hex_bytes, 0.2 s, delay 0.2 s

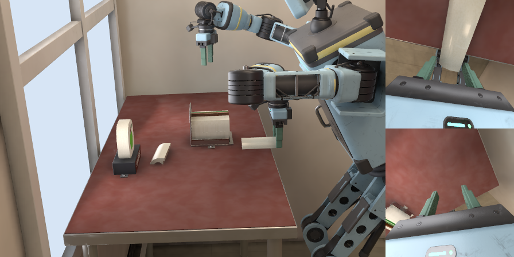R 38 490 2150, -1 100 -1, 41 1 91, 56. L 256 657 1645, 0 100 -1, 2 1 100, 64. Base. Camera 1556, -2 34 94, 100 5 0

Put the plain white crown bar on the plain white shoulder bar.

8008008008008008007D58037F485C800800800722800800800
